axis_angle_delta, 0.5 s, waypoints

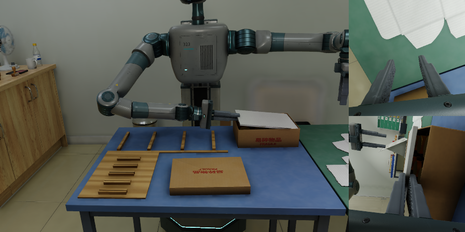R 360 182 105, -4 99 -12, 0 -12 -99, 7. L 382 621 185, 0 0 -100, 97 -22 0, 47. Base. Camera 1677 62 603, -93 -12 -35, -11 99 -5

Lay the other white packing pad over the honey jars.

right position: -0.1 0.3 0.4; rotation: -1.00 -0.05 0.00 8.6; gripper: 2.0
left position: 2.8 -3.6 -0.5; rotation: -0.04 0.03 1.00 1.5; gripper: 5.4
base: 0.0 0.0 0.0
